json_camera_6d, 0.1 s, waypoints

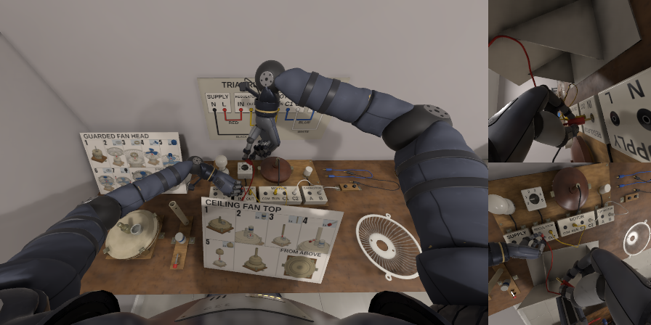R 14 -14 496, -53 84 12, 61 29 74, 0, tips 18 37 124, 18 58 127, 7 45 63, -10 43 56, -22 42 51. L -17 117 718, 68 16 72, -50 -62 61, 1, tips 15 -35 124, 16 -58 126, 7 -45 63, -10 -43 56, -22 -42 51. Base. Head 0 50. Camera 714, 0 -64 -77
{"right": {"position": [0.014, -0.014, 0.496], "rotation": [-0.585, -0.462, 0.666, 0.613, 0.285, 0.737], "gripper": 0.000, "thumb": [0.018, 0.037, 0.124], "index": [0.018, 0.058, 0.127], "middle": [0.007, 0.045, 0.063], "ring": [-0.010, 0.043, 0.056], "little": [-0.022, 0.042, 0.051]}, "left": {"position": [-0.017, 0.117, 0.718], "rotation": [-0.537, 0.771, 0.341, -0.499, -0.617, 0.609], "gripper": 0.001, "thumb": [0.015, -0.035, 0.124], "index": [0.016, -0.058, 0.126], "middle": [0.007, -0.045, 0.063], "ring": [-0.010, -0.043, 0.056], "little": [-0.022, -0.042, 0.051]}, "base": [0.000, 0.000, 0.000], "head": [0.001, 0.871]}

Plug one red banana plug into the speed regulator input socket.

{"right": {"position": [0.015, -0.014, 0.496], "rotation": [-0.587, -0.468, 0.661, 0.605, 0.288, 0.742], "gripper": 0.001, "thumb": [0.020, 0.055, 0.117], "index": [0.019, 0.038, 0.119], "middle": [0.007, 0.044, 0.063], "ring": [-0.010, 0.043, 0.056], "little": [-0.021, 0.041, 0.051]}, "left": {"position": [-0.017, 0.122, 0.722], "rotation": [-0.539, 0.773, 0.334, -0.502, -0.614, 0.610], "gripper": 0.000, "thumb": [0.016, -0.052, 0.118], "index": [0.019, -0.039, 0.119], "middle": [0.007, -0.045, 0.063], "ring": [-0.010, -0.043, 0.056], "little": [-0.021, -0.041, 0.051]}, "base": [0.000, 0.000, 0.000], "head": [-0.004, 0.855]}
